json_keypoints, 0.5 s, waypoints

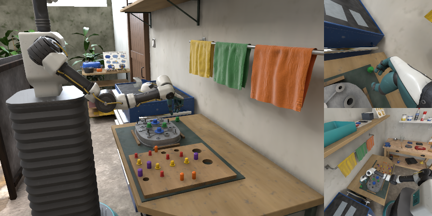R 626 -59 88, 5 4 -100, 76 64 7, 30, tips 15 24 125, 24 69 126, 6 69 125, -9 39 64, -22 39 58. Base. Camera 234 -1315 535, 24 92 -31, 97 -25 -2
{"arm": {"points": [620.3, -64.2, 207.5, 607.2, -75.0, 86.1, 645.2, -42.8, 89.4], "thumb": [15.1, 24.2, 124.9], "index": [24.1, 69.3, 125.6], "middle": [6.0, 68.8, 125.4], "ring": [-9.4, 38.8, 64.3], "little": [-21.6, 39.3, 58.1]}, "base": [0.0, 0.0, 0.000]}

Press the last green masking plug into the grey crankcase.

{"arm": {"points": [654.4, -20.8, 189.9, 642.4, -31.3, 68.4, 679.3, 1.3, 72.0], "thumb": [15.3, 24.6, 124.9], "index": [24.1, 68.3, 125.6], "middle": [5.9, 68.5, 125.5], "ring": [-9.5, 39.8, 64.8], "little": [-21.5, 39.4, 59.1]}}
